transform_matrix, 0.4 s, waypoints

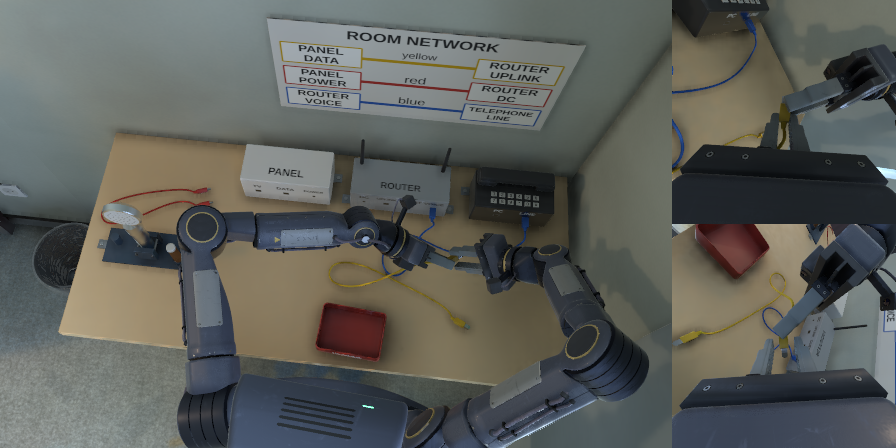R 460 -227 179, 23 71 -67, 58 45 68, 29. L 451 -201 172, -5 -85 -52, -53 -42 74, 14. Base. Camera -26 -39 1471, 38 6 -92, 13 -99 -1
right matrix: -0.780 0.583 0.228 0.460 0.544 0.450 0.708 -0.227 0.311 0.676 -0.669 0.179; gripper: 0.029
left matrix: 0.846 -0.531 -0.050 0.451 -0.313 -0.418 -0.853 -0.201 0.432 0.737 -0.519 0.172; gripper: 0.014
base: 0.000 0.000 0.000

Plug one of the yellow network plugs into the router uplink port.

right matrix: -0.780 0.583 0.228 0.453 0.544 0.451 0.708 -0.243 0.310 0.676 -0.668 0.195
left matrix: 0.845 -0.532 -0.049 0.451 -0.312 -0.417 -0.854 -0.201 0.434 0.737 -0.519 0.172; gripper: 0.000
